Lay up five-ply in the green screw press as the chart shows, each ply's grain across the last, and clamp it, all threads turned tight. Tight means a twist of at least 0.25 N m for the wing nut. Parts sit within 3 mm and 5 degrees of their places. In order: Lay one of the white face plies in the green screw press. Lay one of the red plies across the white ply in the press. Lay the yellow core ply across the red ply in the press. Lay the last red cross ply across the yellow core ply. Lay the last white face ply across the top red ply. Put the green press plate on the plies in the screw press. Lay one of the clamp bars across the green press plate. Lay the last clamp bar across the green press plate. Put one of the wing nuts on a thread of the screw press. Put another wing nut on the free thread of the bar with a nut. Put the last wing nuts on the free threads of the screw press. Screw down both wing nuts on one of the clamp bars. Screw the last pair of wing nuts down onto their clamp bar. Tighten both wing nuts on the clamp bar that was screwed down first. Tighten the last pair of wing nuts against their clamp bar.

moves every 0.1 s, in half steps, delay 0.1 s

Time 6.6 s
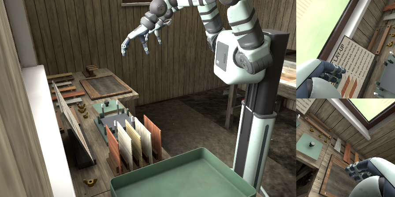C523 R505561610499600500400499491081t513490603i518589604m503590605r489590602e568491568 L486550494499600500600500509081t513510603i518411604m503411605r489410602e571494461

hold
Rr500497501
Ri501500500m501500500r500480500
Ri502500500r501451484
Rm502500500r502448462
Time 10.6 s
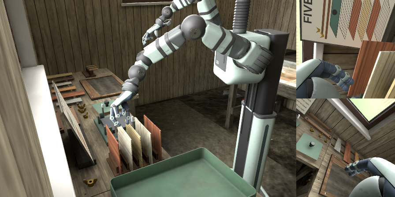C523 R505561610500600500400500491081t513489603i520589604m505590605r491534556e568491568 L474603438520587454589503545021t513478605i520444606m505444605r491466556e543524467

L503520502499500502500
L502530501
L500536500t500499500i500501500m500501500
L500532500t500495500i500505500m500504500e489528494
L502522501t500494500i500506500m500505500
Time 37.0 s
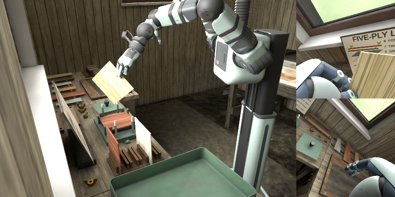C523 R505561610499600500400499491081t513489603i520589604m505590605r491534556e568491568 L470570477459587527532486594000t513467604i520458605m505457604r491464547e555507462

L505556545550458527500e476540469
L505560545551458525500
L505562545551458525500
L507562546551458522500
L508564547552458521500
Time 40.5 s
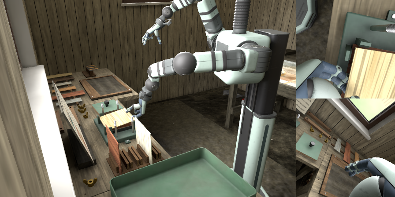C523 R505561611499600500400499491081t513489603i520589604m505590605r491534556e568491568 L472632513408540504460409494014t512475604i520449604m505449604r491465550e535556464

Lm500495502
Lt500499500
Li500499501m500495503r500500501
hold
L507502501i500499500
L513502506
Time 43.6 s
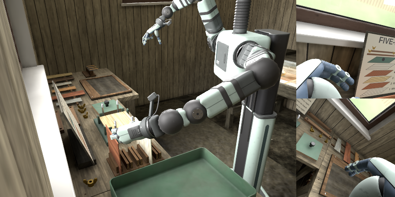C523 R505561610499600500400500491081t513489603i520589604m505590605r491534556e568491568 L476599411462548579588494547021t512477605i520444605m505444605r492466555e580552409

L501574486492506507500
L500584500498502503500
L500582510
L500562510
L501540508
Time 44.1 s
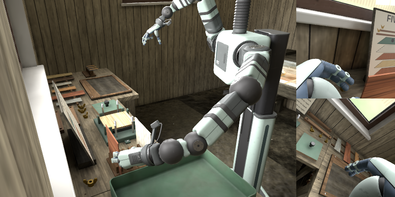C523 R505561610499600500400500491081t513489603i520589604m505590605r491534556e568491568 L476620409463550578590498544021t512477605i520444605m505444605r492466555e573567413

L502518504
hold
hold
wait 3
L502494504
L502494507
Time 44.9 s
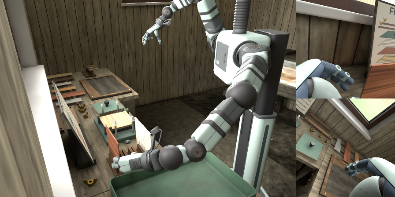C523 R505561610499600500400500491081t513489603i520589604m505590605r491534556e568491568 L475622410462549578590498544021t512477605i520444605m505444605r492466555e572569414

hold
hold
hold
L495502509
L488508519
L483514528
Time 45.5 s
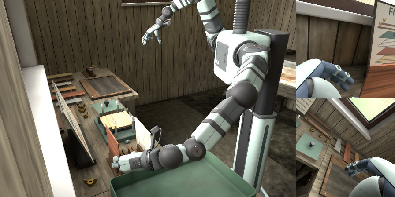C523 R505561610499600500400499491081t513489603i520589604m505590605r491534556e568491568 L474623411462549578590498544021t512477605i520444605m505444605r492466555e571569414

L484516530t500497500i500502500m500502500
L489512527500500503500t500494500i500505500m500505500
L495508519i500505500m500505500
L500502510500500500500t500494500i500506500m500505500
Lt500495500i500506500m500506500
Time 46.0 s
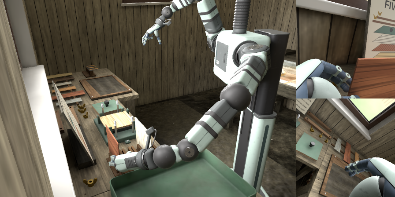C523 R505561610499600500400500491081t513489603i520589604m505590605r491534556e568491568 L471627417462549579590499544012t513472605i520448606m505448606r492466555e568572416

Lt500495500i500506500m500505500
Lt500495500i500506500m500506500
Lt500494500i500506500m500506500
Lt500498499i500502499m500501499
Lt502483492i498508496m500507495r500500499
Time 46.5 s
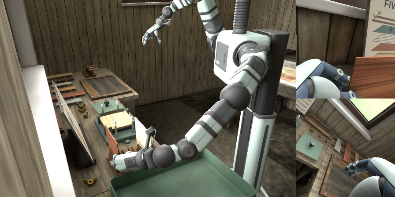C523 R505561610499600500400499491081t513489603i520589604m505590605r491534556e568491568 L471626417462549579590498544000t513468606i521455606m505455606r492466555e568571416

Lt504469482i496514492m499513491r500500497
Lt506463476i495518490m499516489
L502492501
L502482501i495519490m498516490r500500498
L502462501i495519490r500500498
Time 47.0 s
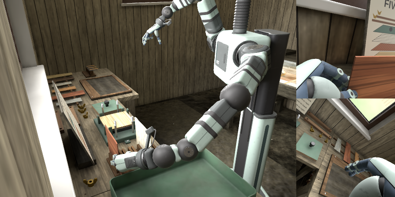C523 R505561610499600500400500491081t513489603i520589604m505590605r491534556e568491568 L471626417463549579590498544000t513465604i520455605m505456604r492466552e569570416

L501440498r500500498
L500414500e525446479
L502392501r500499498e531436476
L501378506500500500500e530428485
L500376510501498498500
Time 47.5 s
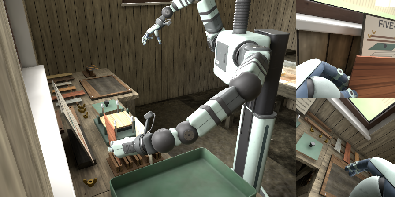C523 R505561610499600500400499491081t513489603i520589604m505590605r491534556e568491568 L471606416462549578590499544000t513465604i520455605m505456604r492466549e576555411

L498386522508494496500t506466478r500499498
L497402536515490491500
L497424559522484485500
L495444580530478481500
L495464600539472477500
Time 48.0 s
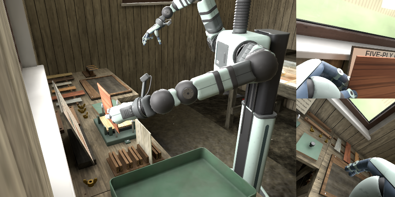C523 R505561610500600500400500491081t513489603i520589604m505590605r491534556e568491568 L470580426458542581584485552000t513465604i520455605m505456604r491465547e582542410

L496480614544468473500
L499496621545464472500
L500508622547462473500
L505518623547462473500
L507526623545462475500
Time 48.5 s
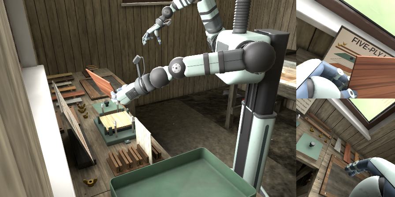C523 R505561610499600500400500491081t513489603i520589604m505590605r491534556e568491568 L468577453443523579561448560000t513465604i520455605m505456604r491465547e578538412

L509534621544460476500
L511542618546458478500e425500553
L512550611546458478500
L512556601543458478500
L512560591540458481500
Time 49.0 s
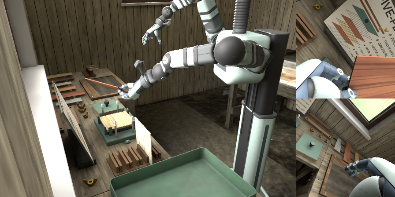C523 R505561610499600500400500491081t513489603i520589604m505590605r491534556e568491568 L469589486419509558522413544000t513465604i520455605m505456604r491465547e556537428

L511566583539458483500
L510572571539458483500
L510576561538458484500
L511578557537458486500
L509574553534460486500
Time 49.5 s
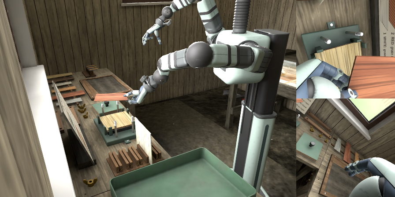C523 R505561610499600500400500491081t513489603i520589604m505590605r491534556e568491568 L471608505404508526496401514000t513465604i520455605m505456604r491465547e541548448

L508560542527468488500
L506540528519478492500
L504520514511488496500
L502506504
L503500500
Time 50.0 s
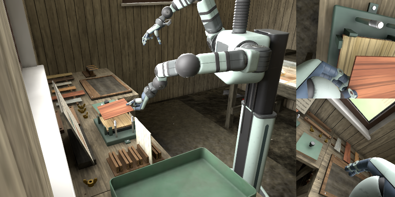C523 R505561611499600500400500491081t513489603i520589604m505590605r491534556e568491568 L472620513401513506487401493000t513465604i520455605m505456604r491465547e537556457

hold
hold
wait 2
L502500497
Lm498515491r500499500
L502500497
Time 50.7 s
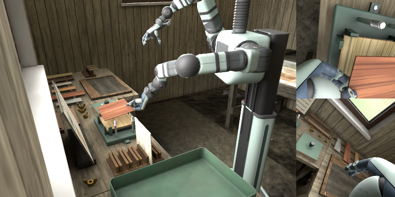C523 R505561610499600500400500491081t513489603i520589604m505590605r491534556e568491568 L472621513401513507487401493000t513465604i520455605m505456604r491465547e537556456

hold
hold
L507510495501500496500
L510522490501498493500
L510532487498498493500
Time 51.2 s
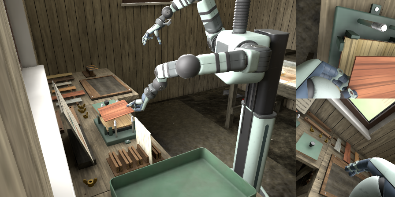C523 R505561610499600500400500491081t513489603i520589604m505590605r491534556e568491568 L473623512401515506484402493000t513465604i520455605m506456604r491464547e537557456

L507536491498498496500t504473485i496515492m498512493
L504532495499500494500t501490496i499505498m499504498
L503524500501500493500t500501500i500499500m500499500
L500512500499502489500
L500504500500502484500i500499500m500499500
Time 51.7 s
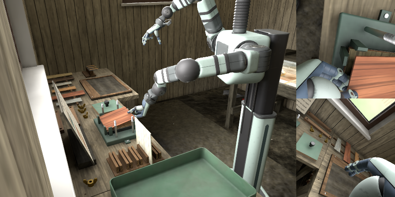C523 R505561610499600500400500491081t513489603i520589604m505590605r491534556e568491568 L473631511403522506477403494001t513467604i520454605m506454605r491464547e537560457

L498498499499502482500t500500499
L498498499499500482500t500502500i500497500m500497500
L498498499498500483500t500506500i500494500m500493500r500501502
L498500499500502484500t500508500m500492500r500501504
L500500500500502487500t500505501m500491501r500501504
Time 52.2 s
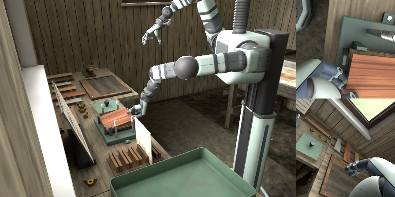C523 R505561610499600500400499491081t513489603i520589604m505590605r491534556e568491568 L473632511408538507462408495009t513472604i520449605m506450604r492465549e536558459

L501500498501500493500m499493501r500501505
L501500498500500497500i499499500r500501504
Lm499496502r500501504
hold
hold
L506502502
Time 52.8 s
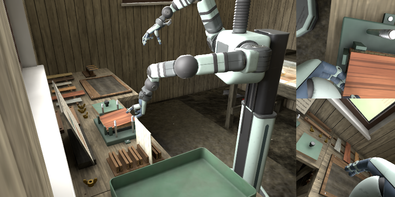C523 R505561610499600500400499491081t513489603i520589604m505590605r491534556e568491568 L472631511409541507459409495014t513474605i519448605m505446605r492466555e536558460

L513502506m501497502
L523504510
L527502511t500501500i501498500m501496501
L533494513499502502500t500504499i501496500m500498499
L532478508496508505500m500500499
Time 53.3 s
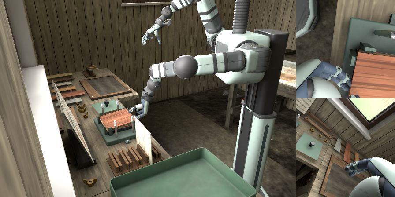C523 R505561610500600500400500491081t513489603i520589604m505590605r491534556e568491568 L477632513409541507459409495017t513474605i520447605m506443607r492466555e536558460

L520442491489526511500t500503500
L504410470481544518500
L497398452474554523500e531440425
L497406439472556526500
L499424428468554528500
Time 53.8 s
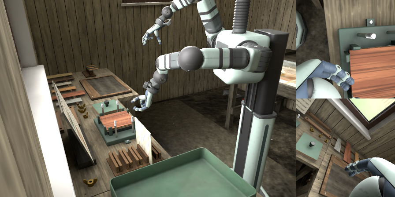C523 R505561611499600500400500491081t513489603i520589604m505590605r491534556e568491568 L480616509410532528472406518022t513478605i520444605m505443606r492466555e540547450

L502442417465554528500
L504454411464552530500
L505458407465552531500
L506460405464552530500
L510464403462550531500
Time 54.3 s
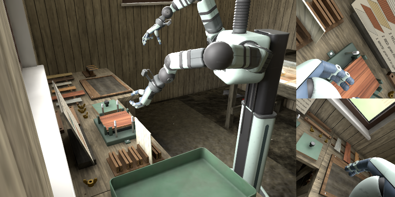C523 R505561610500600500400500491081t513489603i520589604m505590605r491534556e568491568 L480600488424524561513415550022t513478605i520444605m505443606r492466555e558541425

L517470401462548531500
L524474399462544531500
L533480394461540530500
L541488390461538530500
L551496387462536531500
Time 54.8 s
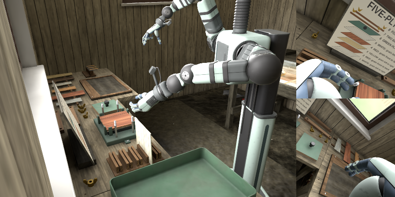C523 R505561610500600500400500491081t513489603i520589604m505590605r491534556e568491568 L487592458448532579561448560022t513478605i520444605m505443606r492466555e592550405

L556502384462534531500
L557508389464532530500
L552514398465528528500
L542528421471522523500
L531544441478518518500
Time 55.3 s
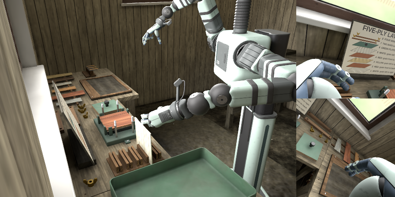C523 R505561610499600500400499491081t513489603i520589604m505590605r491534556e568491568 L501595429460545580585487551022t513478605i520444605m505443606r492466555e613561403

L519564466486512512500
L508576486492506507500
L503584500
L501582508499502502500
L500562510
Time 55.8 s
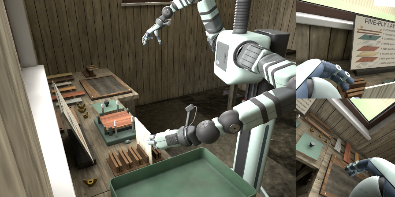C523 R505561610499600500400500491081t513489603i520589604m505590605r491534556e568491568 L504612422462549578590498544022t513478605i520444605m505443606r492466555e610561403

L501536508
L502516504
hold
hold
hold
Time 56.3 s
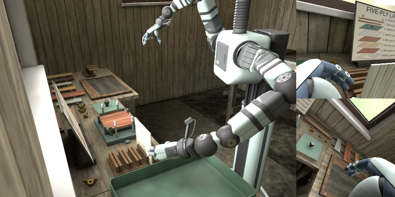C523 R505561610499600500400499491081t513489603i520589604m505590605r491534556e568491568 L504622424463549579590498544022t513478605i520444605m505443606r492466555e603559403

hold
hold
L501496506
L501496506
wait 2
L494502511500498500500e490502503
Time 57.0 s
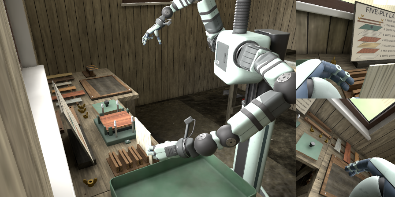C523 R505561610499600500400500491081t513489603i520589604m505590605r491534556e568491568 L504622424463549579590498544022t513478605i520444605m505443606r492466555e602559403

L488508519e479504504
L485514526
L483514528t500497500i500502500m500502500
L489512524t500494500i500505500m500506500
L495508516t500494500
